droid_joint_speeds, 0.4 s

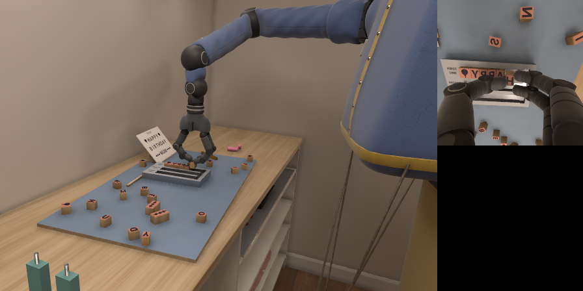R joints 94 43 -114 118 -70 -7 -13, 637 -218 66, 0 0 -100, -100 7 0, 10, tips 0 -17 159, 15 15 160, -15 15 161. Torso joints 803. Base. Camera 328 868 455, 19 -94 -28, -98 -21 5

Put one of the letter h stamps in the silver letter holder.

[-0.05, -0.01, -0.01, -0.03, 0.03, -0.04, -0.02, 1.00, 0.000, 0.000, 0.000, 0.000, 0.000, 0.000, 0.000, 0.000, 0.000, 0.000, 0.000, 0.000, 0.000]
